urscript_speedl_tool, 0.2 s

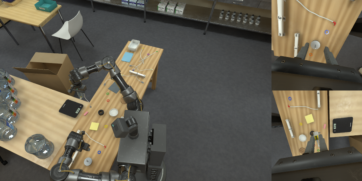R -495 1192 790, -4 99 -16, -97 0 25, 16. L -449 1383 415, 2 100 5, 94 0 -34, 52. Base. Camera 1563, -3 82 57, 100 4 0

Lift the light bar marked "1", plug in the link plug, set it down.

speedl(in_tool([0.004, 0.002, 0.002, 0.00, 0.00, 0.00]), a=5) # right
rq_move(254) # right
speedl(in_tool([0.000, 0.000, 0.000, 0.00, 0.00, 0.00]), a=5) # left
rq_move(134) # left
set_base([0.000, 0.000, -0.39])
